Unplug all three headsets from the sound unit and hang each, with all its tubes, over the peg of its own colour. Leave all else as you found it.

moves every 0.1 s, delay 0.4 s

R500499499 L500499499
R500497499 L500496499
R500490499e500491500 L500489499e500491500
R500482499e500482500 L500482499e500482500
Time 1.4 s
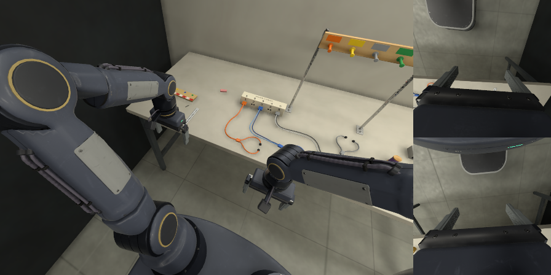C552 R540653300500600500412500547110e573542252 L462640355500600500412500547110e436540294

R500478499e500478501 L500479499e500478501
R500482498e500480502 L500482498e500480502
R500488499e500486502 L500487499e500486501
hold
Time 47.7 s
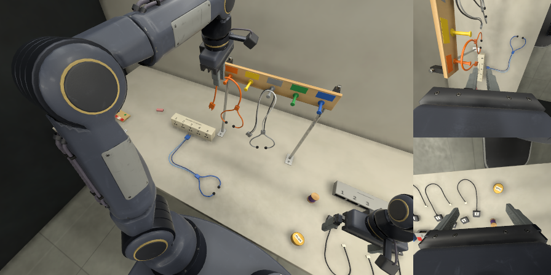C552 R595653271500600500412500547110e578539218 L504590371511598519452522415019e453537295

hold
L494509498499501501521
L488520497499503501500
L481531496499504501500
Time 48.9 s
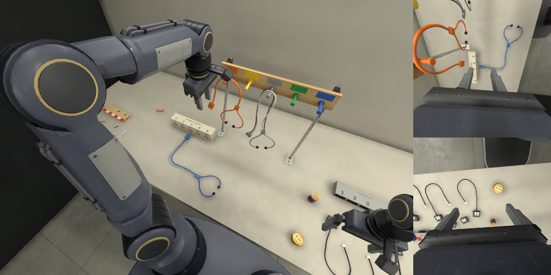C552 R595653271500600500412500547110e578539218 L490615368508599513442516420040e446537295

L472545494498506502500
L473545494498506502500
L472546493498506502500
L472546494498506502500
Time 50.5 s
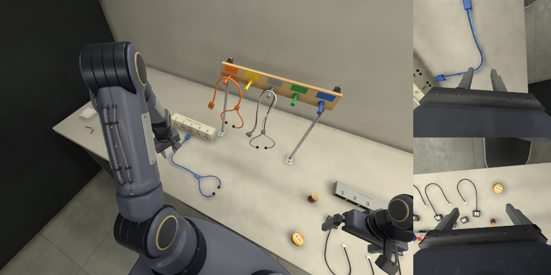C552 R595653271500600500412500547110e578539218 L453679361501600501421501438040e452551324

L501526494500491500500
L500531493500491500500
L500527495500494500500
L500520498500497500500
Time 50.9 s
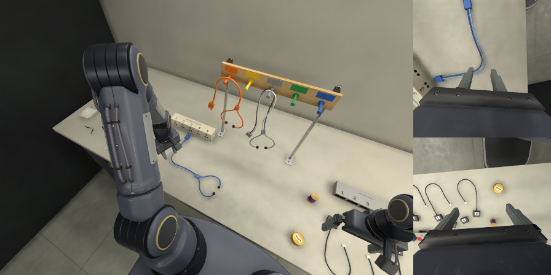C552 R595653271500600500412500547110e578539218 L453684360501600500426501433040e453553327

L500512499
L499508499
hold
hold
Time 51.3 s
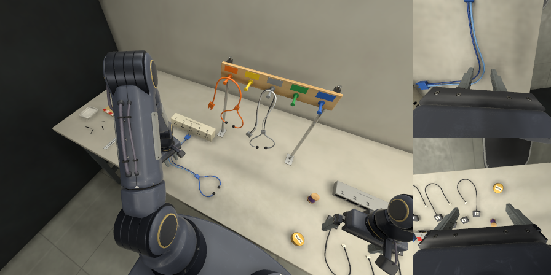C552 R595653271500600500412500547110e578539217 L453694359500600500431500428040e455561335

hold
hold
L500500499500500500466
hold
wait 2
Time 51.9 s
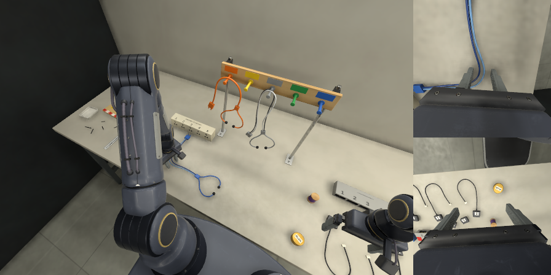C552 R595653271500600500412500547110e578539218 L453697359500600500431500428040e455563337

hold
hold
hold
hold
L500494500501500500500
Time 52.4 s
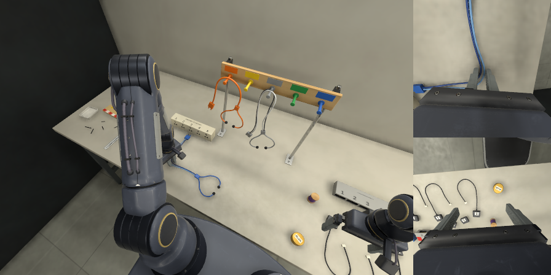C552 R595653271500600500412500547110e578539218 L453697359500600500431500428006e455563337

L500484500
L503470499501499499500
L507458499502498499500
L510451499502498499500
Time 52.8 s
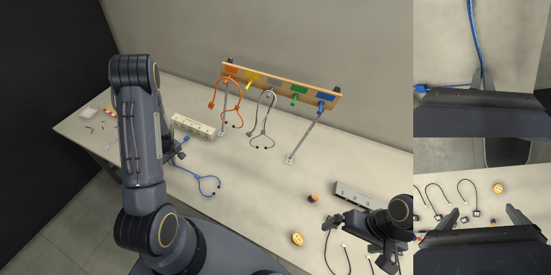C552 R595653271500600500412500547110e578539217 L453696359500600500431500428006e455562336

L512447500501498499500
L512447500501497499500
L512447500501497499500
L513448499501498499500
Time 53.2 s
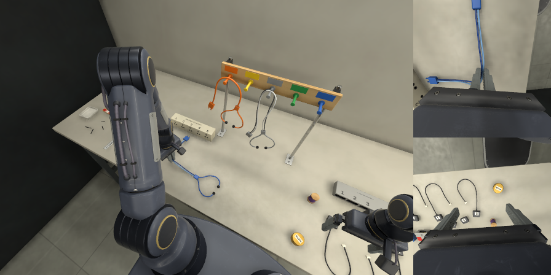C552 R595653270500600500412500547110e578539217 L455682359501600502432502426006e456550323

L516448498502498499500
L520450496502498499500
L524454494501497499500
L531456491501497499500
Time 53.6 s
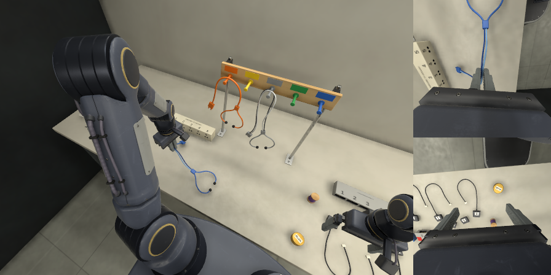C552 R595653271500600500412500547110e578539218 L461657359503600505435505424006e451540304

L535461489502498499500
L539466486502498499500
L543472483501497499500
L545476482501498498500
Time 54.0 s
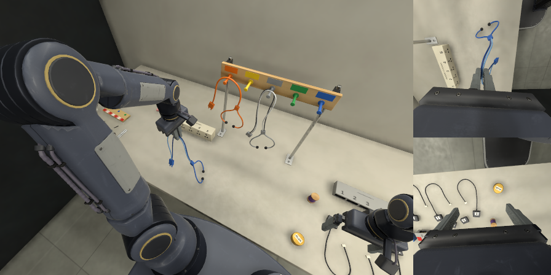C552 R595653271500600500412500547110e578539218 L472637356504600507438508422006e441538291

L546479482501498498500
L547479481501498498500
L546480480501498499500
L546480480502498499500
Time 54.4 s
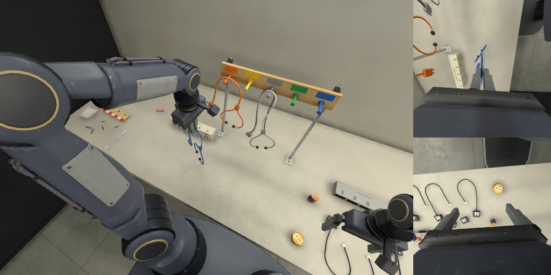C552 R595653271500600500412500547110e578539218 L490624350506599510441511420006e439538289

L546480481502498498500
L546480481501498498500
L546480481501498498500
L546480481502498498500
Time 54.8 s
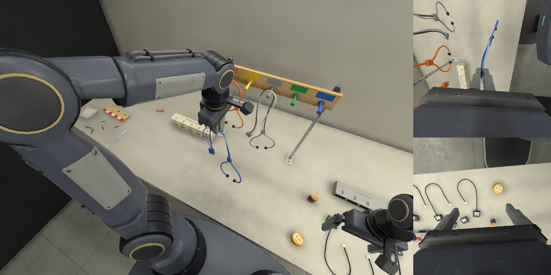C552 R595653271500600500412500547110e578539218 L510615341507599512444514418006e445536290

L547479480502498498500
L547479480501498499500
L546480481501498499500
L545481483502498498500
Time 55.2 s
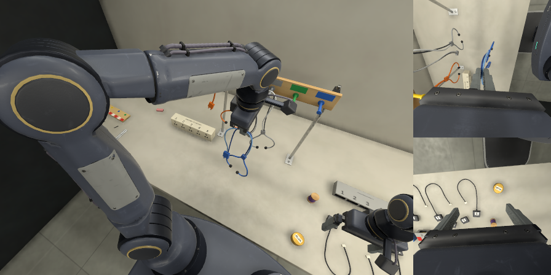C552 R595653271500600500412500547110e578539218 L528608335508599514447516417006e456535290

L546480485502498498500
L543483495501498498500
L536488510
L529493522501499499500
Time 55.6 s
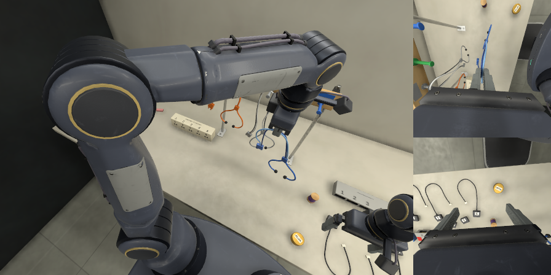C552 R595653271500600500412500547110e578539218 L551598326509598517450519416006e472536288

L522497528
L517499530
L514500530
L513500528
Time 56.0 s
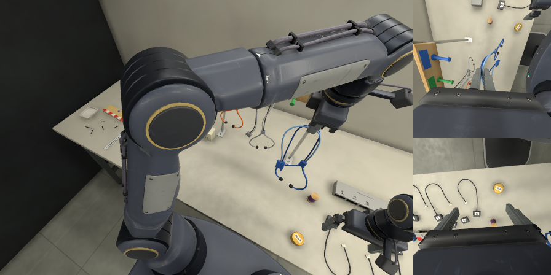C552 R595653271500600500412500547110e577539218 L567593328510598518452521415006e488540289

L513500527
L511502523
L507505516
L503505508
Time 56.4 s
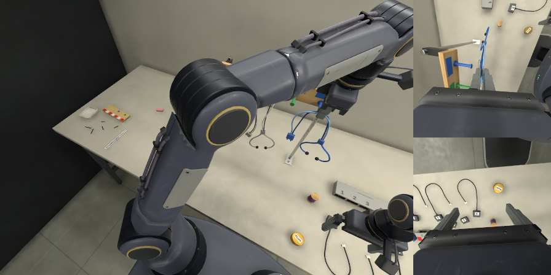C552 R595653271500600500412500547110e577539218 L574593339510598518452521415006e499547296

L500502503
hold
hold
hold
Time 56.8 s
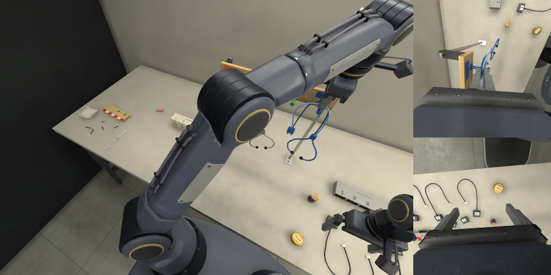C552 R594653270500600500412500547110e577539217 L578594348510598518452521415006e505553300

hold
hold
hold
hold
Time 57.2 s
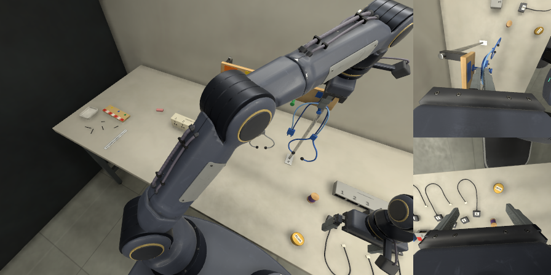C552 R594653271500600500412500547110e577539218 L579595348510598519452521415006e505553301

hold
hold
hold
hold
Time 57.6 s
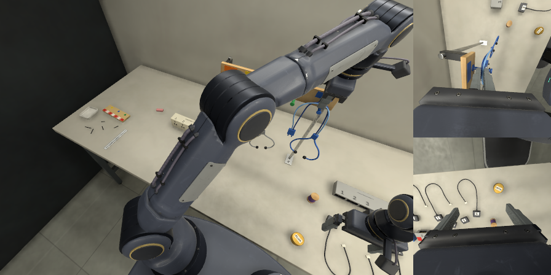C552 R594653271500600500412500547110e577539218 L579595348511598519452521415006e505553301

hold
hold
hold
L499499499500500500513
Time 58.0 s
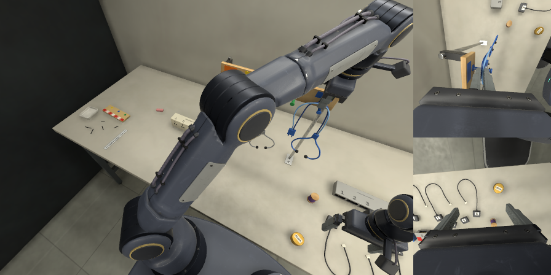C552 R594653271500600500412500547110e577539218 L579595348511598519452521415006e505553301

hold
hold
hold
L497497499
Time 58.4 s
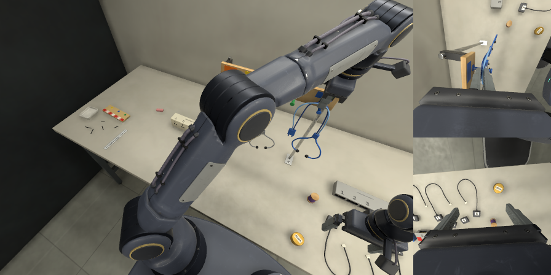C552 R594653271500600500412500547110e577539218 L579595348511598519452521415006e505553301

L496489496
L493482489
L486486476
L480494467
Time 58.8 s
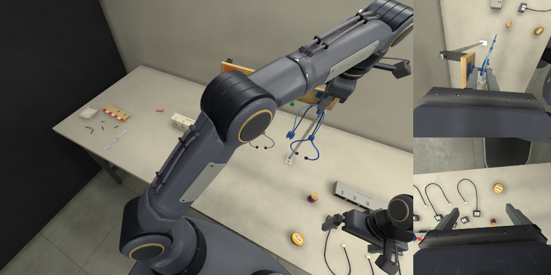C552 R594653271500600500412500547110e577539218 L579595348510598519452521415019e505553301

L480498467
L485499476
L492500488
hold
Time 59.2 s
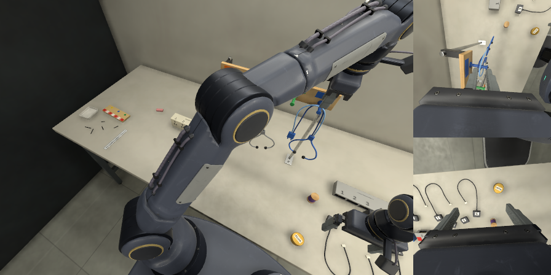C552 R594653270500600500412500547110e577539217 L575590341511598519452521415019e498546295

hold
hold
L488503498499502500540
L475507498499504501540
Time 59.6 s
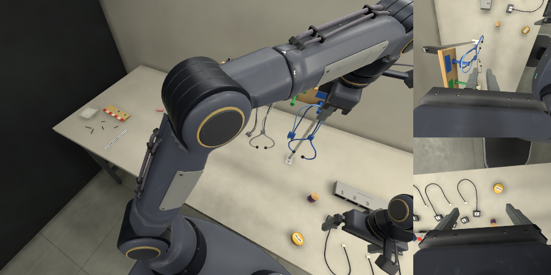C552 R595653271500600500412500547110e577539218 L570590333511598519452522415019e493543292

L461511498499506502540
L453515497498507503540
L448518497497508503540
L447519499497509503540
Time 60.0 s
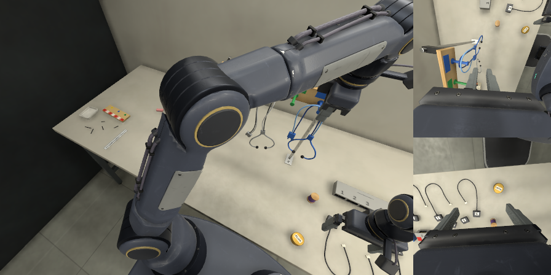C552 R594653271500600500412500547110e577539218 L567591333510598518451521415019e487541291

L447520501498509503540
L449522503498508503540
L449525505497509503540
L451526507497509503500
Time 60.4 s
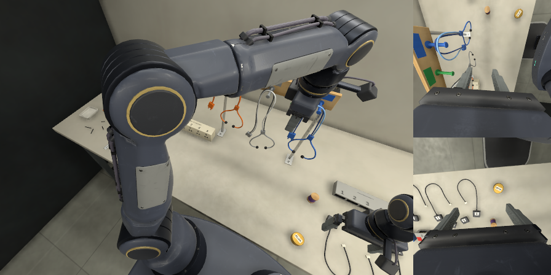C552 R595653271500600500412500547110e578539218 L545599333508599513439515422059e469536291

L452527509497508503500
L453528510497508502500
L453529512497509502500
L454529512497509503500
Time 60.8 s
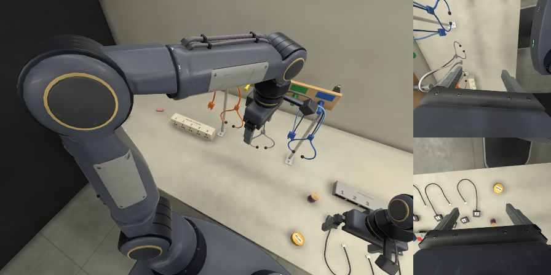C552 R595653271500600500412500547110e578539218 L524610335506599509429510430110e454536292

L456528511498508503500
L458526511498507502500
L465521509498506502500
L474516506499505501500
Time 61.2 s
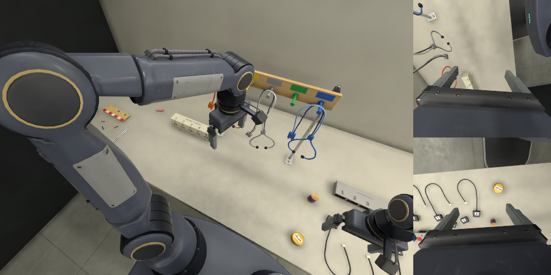C552 R595653271500600500412500547110e578539218 L504623341503600503420505440110e445537292

L485508502
L495502500
L499499499500500501500
hold
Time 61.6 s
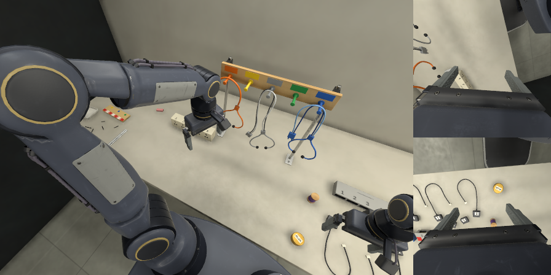C552 R595653271500600500412500547110e578539218 L490632345501600501415501447110e443537292

hold
hold
hold
hold
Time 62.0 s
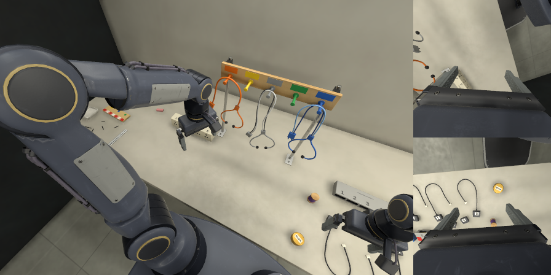C552 R595653271500600500412500547110e578539218 L488633345500600500414500449110e443537292

hold
hold
hold
hold
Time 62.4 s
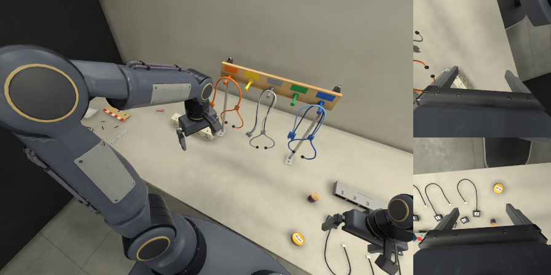C552 R595653271500600500412500547110e578539218 L488633345500600500414500448110e443537292

hold
hold
hold
hold
